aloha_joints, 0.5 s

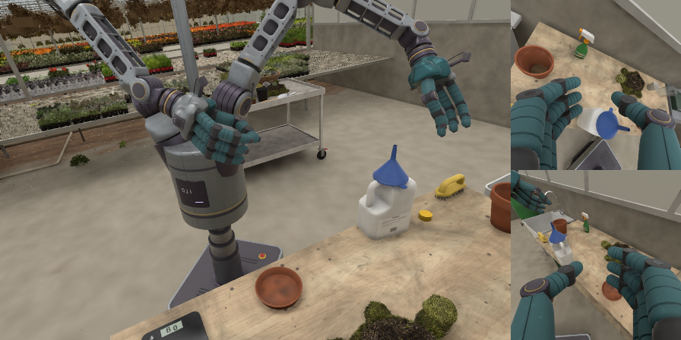R joints -21 24 25 138 124 23 -79, 353 377 453, 6 90 -43, 100 -5 3, 54, tips 0 -45 232, 37 38 235, 0 38 235, -37 38 235. L joints -14 -28 -106 93 28 50 32, 25 949 406, 64 32 -70, 74 -52 43, 67, tips 0 50 231, 37 -45 234, 0 -45 234, -37 -45 234. Torso joints 241. Camera 1056 690 784, -81 -34 -49, -33 94 -10
[-0.252, -0.487, -1.857, 1.620, 0.485, 0.872, 0.553, 0.33, 0.000, 0.050, 0.231, 0.037, -0.045, 0.234, 0.000, -0.045, 0.234, -0.037, -0.045, 0.234, -0.361, 0.426, 0.441, 2.400, 2.170, 0.408, -1.373, 0.27, 0.000, -0.045, 0.232, 0.037, 0.038, 0.235, 0.000, 0.038, 0.235, -0.037, 0.038, 0.235, 0.241]

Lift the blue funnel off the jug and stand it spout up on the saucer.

[-0.602, -0.444, -2.209, 1.589, 0.298, 0.700, 0.979, 0.35, 0.000, 0.051, 0.232, 0.037, -0.048, 0.234, 0.000, -0.048, 0.234, -0.037, -0.048, 0.234, -0.608, 0.541, 0.469, 2.242, 2.337, 0.221, -1.426, 0.21, 0.000, -0.041, 0.232, 0.037, 0.038, 0.235, 0.000, 0.038, 0.235, -0.037, 0.038, 0.235, 0.241]
